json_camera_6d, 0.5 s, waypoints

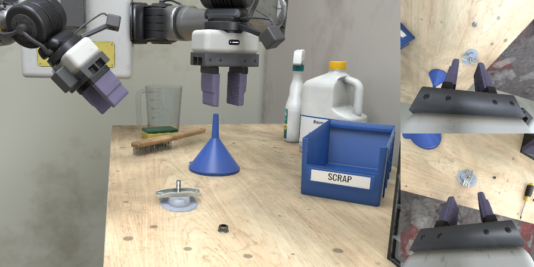R -157 -60 751, 64 72 26, 54 -18 -82, 42. L 37 -58 686, -3 98 20, -90 6 -44, 34. Camera 277, 2 -98 -19
{"right": {"position": [-0.157, -0.060, 0.751], "rotation": [0.541, -0.671, 0.507, 0.542, -0.183, -0.820], "gripper": 0.042}, "left": {"position": [0.037, -0.058, 0.686], "rotation": [0.445, 0.188, -0.876, -0.895, 0.062, -0.441], "gripper": 0.034}}

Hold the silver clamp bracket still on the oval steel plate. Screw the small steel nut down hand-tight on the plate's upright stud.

{"right": {"position": [-0.117, 0.057, 0.770], "rotation": [0.453, -0.891, 0.005, 0.221, 0.107, -0.969], "gripper": 0.042}, "left": {"position": [0.039, 0.073, 0.661], "rotation": [0.617, 0.164, -0.770, -0.787, 0.102, -0.608], "gripper": 0.034}}
